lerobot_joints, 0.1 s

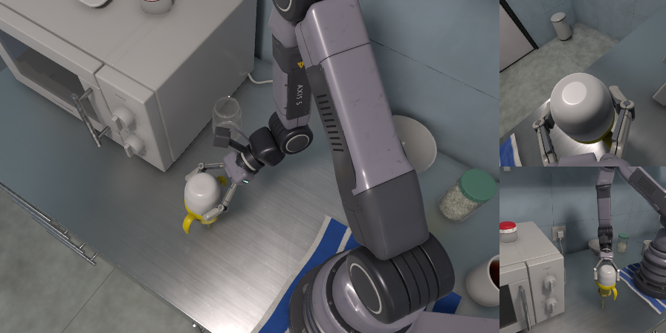R joints -30 49 140 96 57 -12, 154 280 162, -42 72 -55, 86 51 1, 67. Camera -160 180 874, 47 2 -88, 10 -100 2
{"j1.pos": -29.9, "j2.pos": 48.9, "j3.pos": 140.3, "j4.pos": 95.6, "j5.pos": 57.1, "j6.pos": -11.8, "grip.pos": 73}

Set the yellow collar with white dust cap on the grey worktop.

{"j1.pos": -29.8, "j2.pos": 46.9, "j3.pos": 140.8, "j4.pos": 94.4, "j5.pos": 57.1, "j6.pos": -10.0, "grip.pos": 67}
